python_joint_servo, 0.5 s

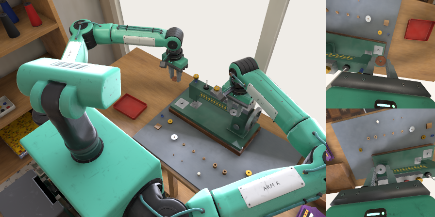R joints 99 34 -92 101 -83 92 -113, 579 -123 299, 0 0 -100, -1 100 0, 31. L joints 99 41 -97 99 96 -88 58, 604 201 269, 0 0 -100, -2 100 0, 31. Torso joints 735. Base. Camera -33 -382 1068, 44 47 -76, 68 -73 -6
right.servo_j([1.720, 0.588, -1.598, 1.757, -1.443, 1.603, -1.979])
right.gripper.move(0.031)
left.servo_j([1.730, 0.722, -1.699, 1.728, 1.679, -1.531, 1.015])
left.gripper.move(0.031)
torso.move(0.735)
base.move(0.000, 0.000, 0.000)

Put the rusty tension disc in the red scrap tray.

right.servo_j([1.719, 0.587, -1.599, 1.756, -1.445, 1.602, -1.979])
right.gripper.move(0.000)
left.servo_j([1.673, 0.993, -1.758, 1.933, 1.583, -1.462, 0.953])
left.gripper.move(0.000)
torso.move(0.736)
